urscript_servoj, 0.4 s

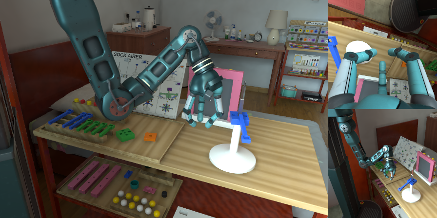R joints 1 10 122 -35 -108 -137, 420 -61 990, -2 2 -100, -47 88 3, 32, tips 0 -24 152, 21 12 152, -21 12 153. Torso joints 771. Base. Camera 0 -605 1340, 43 80 -42, 89 -46 3
servoj([0.0134, 0.1730, 2.1237, -0.6109, -1.8798, -2.3934])
rq_move(200)
set_thumb([0.000, -0.024, 0.152])
set_index([0.021, 0.012, 0.152])
set_middle([-0.021, 0.012, 0.153])
set_torso([0.771])
set_base([0.000, 0.000, 0.0000])

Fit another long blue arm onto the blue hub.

servoj([-0.3552, -0.0419, 2.3602, -0.5264, -1.7743, -2.5338])
set_index([0.021, 0.012, 0.153])
set_middle([-0.022, 0.013, 0.153])
